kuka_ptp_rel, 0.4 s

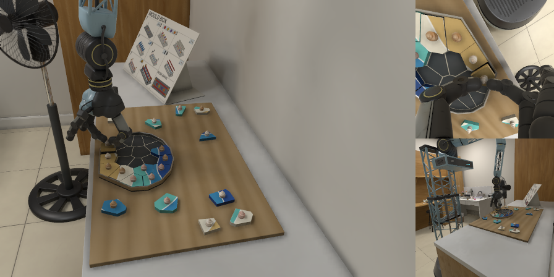R joints -27 70 2 119 10 -9 -122, 460 221 53, 0 0 -100, -77 64 0, 8, tips 0 -18 158, 30 111 168, 0 13 160, -30 111 167. Torso joints 873. Base. Camera 441 -645 615, 30 78 -54, 94 -32 6

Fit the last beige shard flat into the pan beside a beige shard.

PTP_REL {A1 0.58, A2 1.25, A3 0.38, A4 -1.03, A5 -0.27, A6 0.04, A7 0.31}
GRIP(0.0)
